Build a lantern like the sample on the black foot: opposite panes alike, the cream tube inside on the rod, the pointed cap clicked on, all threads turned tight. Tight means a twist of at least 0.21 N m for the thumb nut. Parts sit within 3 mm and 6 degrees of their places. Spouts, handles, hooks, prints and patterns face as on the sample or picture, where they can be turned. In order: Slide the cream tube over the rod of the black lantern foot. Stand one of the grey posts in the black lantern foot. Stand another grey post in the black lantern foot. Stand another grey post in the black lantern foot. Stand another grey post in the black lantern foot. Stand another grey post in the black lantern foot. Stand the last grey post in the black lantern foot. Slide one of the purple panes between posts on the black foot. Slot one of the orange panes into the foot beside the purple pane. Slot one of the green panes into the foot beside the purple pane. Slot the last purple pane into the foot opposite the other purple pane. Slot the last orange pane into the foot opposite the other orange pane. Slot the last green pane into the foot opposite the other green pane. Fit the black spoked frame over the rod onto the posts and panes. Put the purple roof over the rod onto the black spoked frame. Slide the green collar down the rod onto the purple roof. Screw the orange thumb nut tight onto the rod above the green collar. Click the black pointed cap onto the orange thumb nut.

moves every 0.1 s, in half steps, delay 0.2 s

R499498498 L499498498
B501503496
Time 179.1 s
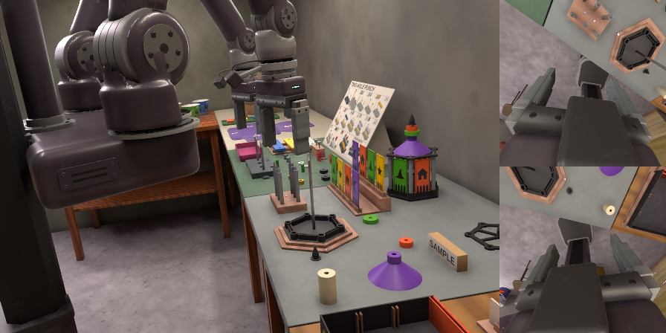C515 R517546454501600500552500415094e494427433 L501553545500600500552500415094e464442520

B505510485
B510520471
B516530458
B520539446
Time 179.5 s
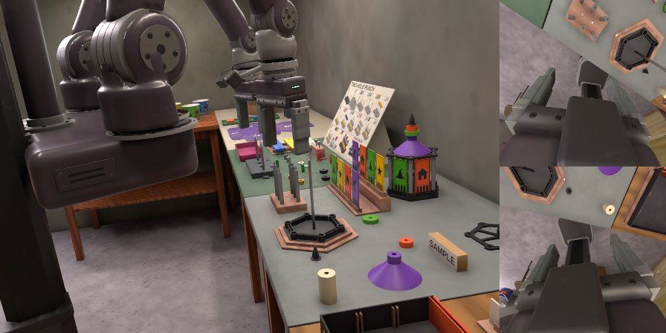C515 R517546454500600501548500412094e493427435 L505553545500600501548500412094e468442523

B524545436
B527549429
B529551426
B528551427
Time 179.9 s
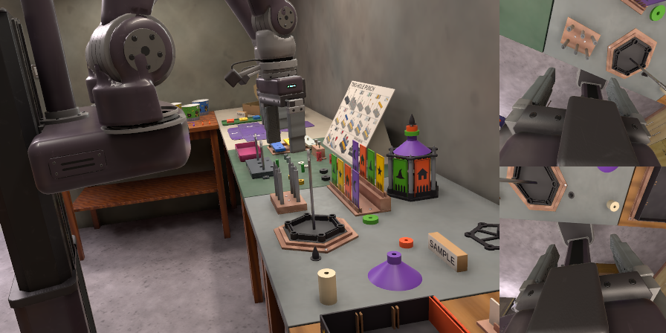C515 R518546460501600500531500405094e491427444 L522553552500600500531500405094e482442536

B527548430
B525545435
B521539444
B516531455
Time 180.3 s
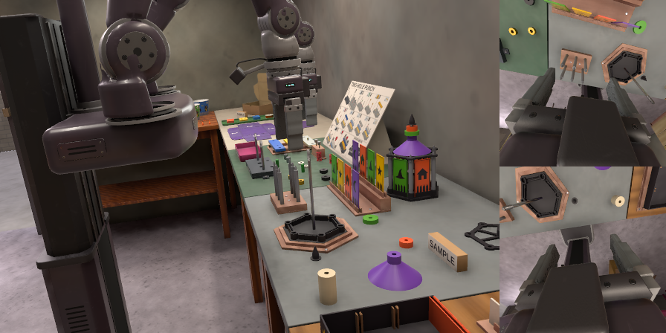C515 R521546465500600500511500401094e491427455 L544554554500600500511500401094e501442547

B511522469
B506512483
hold
hold
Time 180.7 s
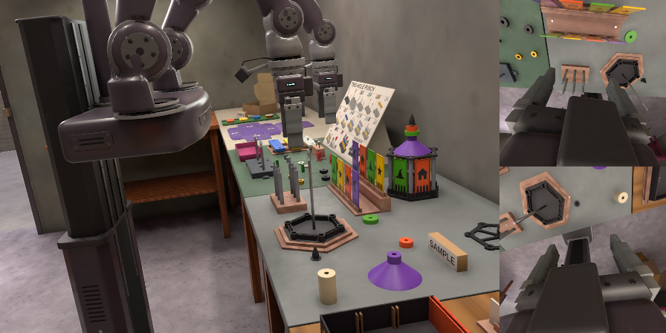C515 R522546468500600500501500400094e491426461 L555554554500600500501500400094e510442550

hold
hold
hold
R506524485501502492466
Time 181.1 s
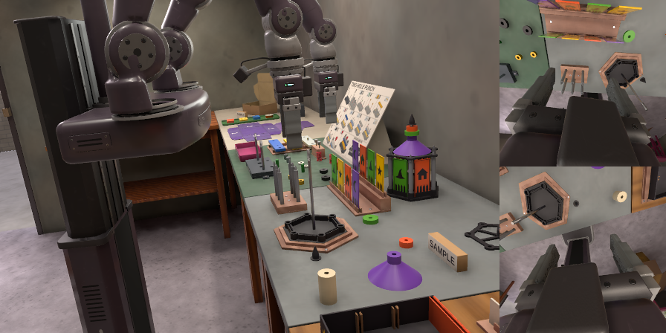C515 R522546466500600500501500400094e491426461 L554553553500600500501500400094e510442550

R511548466502502483500
R512556457501502479500
R511552461500502480500
R507550464501502482500
